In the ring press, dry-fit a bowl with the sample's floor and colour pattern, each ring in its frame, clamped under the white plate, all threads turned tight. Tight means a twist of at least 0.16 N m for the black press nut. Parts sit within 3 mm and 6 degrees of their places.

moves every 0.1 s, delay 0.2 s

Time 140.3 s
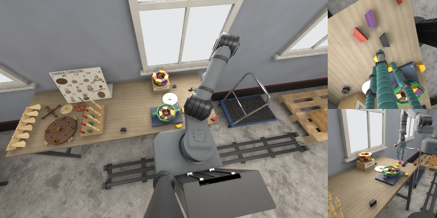C562 R568702375500600500544500410051e565571367

R521506513500501500500
R532512520499502500500
R537517521
R537521520
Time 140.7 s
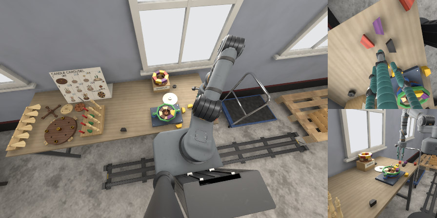C562 R577705380499600501543502410052e572573368

R525521513501501499500
R513520508
R506515503
R502507501
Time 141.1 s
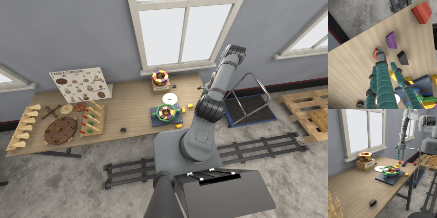C562 R590714387500600499541500409051e580584369

hold
hold
hold
R499508500
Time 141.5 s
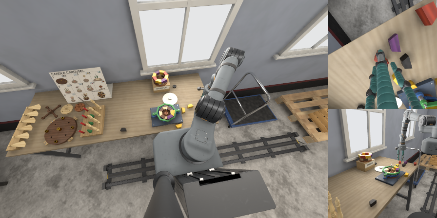C562 R591717388500600500541500409052e582588370

R500515500
R500515500
R500510500500500500460
R500505499500500500460
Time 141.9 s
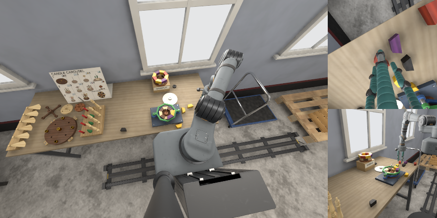C562 R591720388500600500541500409052e582591370

R500501500500500500460
R500500500500500500460
R500500500500500500490
R500500500500500500490
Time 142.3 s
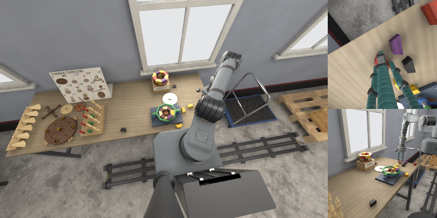C562 R591723388500600500541500409042e582593371

R500500500500500500490
hold
R500499500
R499491500500499500500
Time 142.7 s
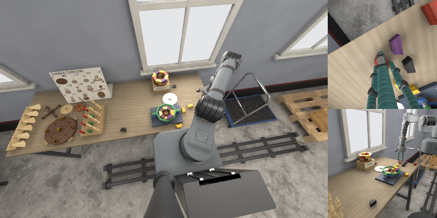C562 R591723388500600500541500409041e582593371

R498481500500497500500
R494475498500494500500
R488474497500490500500
R480474495500485500500
